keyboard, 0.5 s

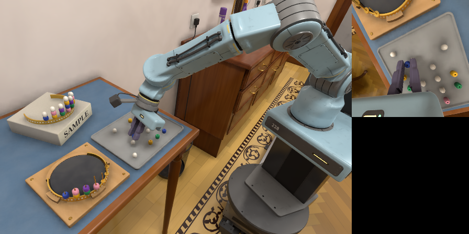R -80 456 494, -35 88 -31, -66 1 75, 13. Camera 1289, 6 61 79, 99 -10 0

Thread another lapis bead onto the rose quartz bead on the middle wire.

> a39 r43 s102 x5
